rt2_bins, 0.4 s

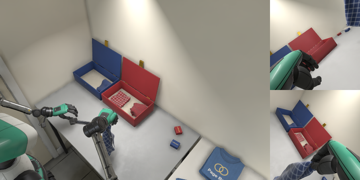R 464 -113 361, 17 10 -98, 85 48 20, 0, tips 13 41 125, 17 52 126, 4 48 126, -12 47 122, -27 49 109. L 450 233 107, 47 -28 -84, -76 36 -54, 22, tips 15 -28 124, 21 -65 126, 4 -66 125, -13 -66 122, -28 -68 109. Base. Camera 136 -615 1205, 50 47 -73, 68 -73 -1

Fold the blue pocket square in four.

0 134 128 129 111 123 125 255 128 128 128 128 128 128 128 128 128 128 128 128 128 128 128 132 119 132 112 136 130 159 128 130 128 128 126 128 128 126 128 128 126 128 128 126 128 128 128 128
